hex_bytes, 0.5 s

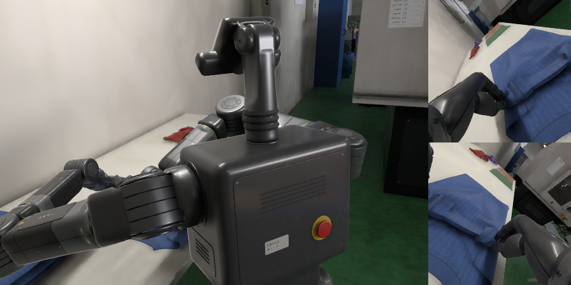R -111 551 910, 6 99 15, 40 -16 90, 0, tips 16 38 125, 22 54 126, 4 51 127, -13 47 122, -28 49 109. L -305 560 1001, 6 99 14, -40 16 -90, 1, tips 14 -36 125, 21 -52 126, 3 -52 127, -13 -47 121, -27 -49 110. Base. Camera 1405, -1 33 94, 100 3 0

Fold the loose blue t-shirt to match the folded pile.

8027388B48D67FE806FFF8008008008008008008008008008008008008008008007FE84B85074780E802FFF800800800800800800800800800800800800800800800800800800
